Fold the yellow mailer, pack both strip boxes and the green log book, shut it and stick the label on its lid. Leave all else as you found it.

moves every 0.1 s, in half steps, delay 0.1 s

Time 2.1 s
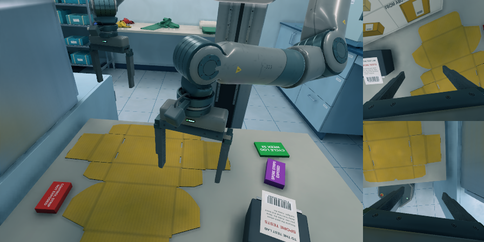C534 R445584431500600500405500531128e420519512 L514596332500600500405500530128e589535370

R500540471499488497460 L513508554501494503479
R495568452499482494460 L520516587501492503500
R494584439499476494460 L523520608500490504487
R492596431497472493500 L526522622501488503500
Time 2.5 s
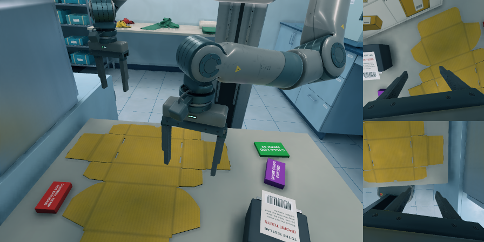C534 R444589427502600500403502525080e421522509 L515597339499600500404499528107e592539374

R493596429497472493484 L524522628501488503487
R492584438497476493500 L526522629502488504500
R495564452498482496500 L526522629502488504487e540552571
R498538470498488496500 L527524627502488504500
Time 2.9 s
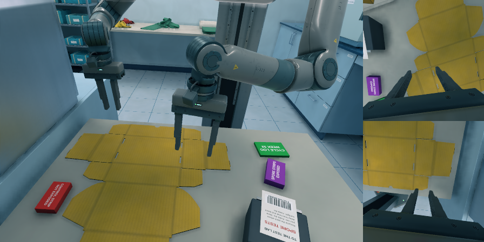C534 R443605415506600500401506510035e425530499 L518601359497600500402497522081e600549385

R501518487498494499500 L526522629502486504487
L526522629502486504500
L526522629502488504487
L526524629501488503500
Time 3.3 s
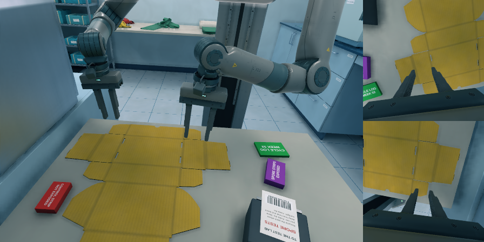C534 R443610411508600500400508505035e427533495 L522605380495600500401495514055e606558399

L525522623501488503493e534532579
L523520608501490503500
L518514583501492503500
L511508553
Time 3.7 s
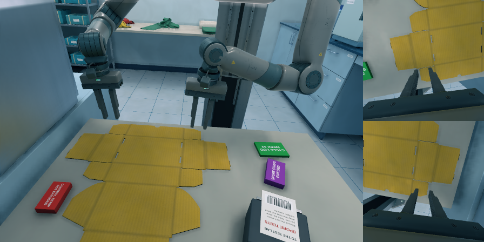C534 R442610411508600500400508505035e427533495 L526609402493600500401493507035e613564415

hold
hold
hold
hold
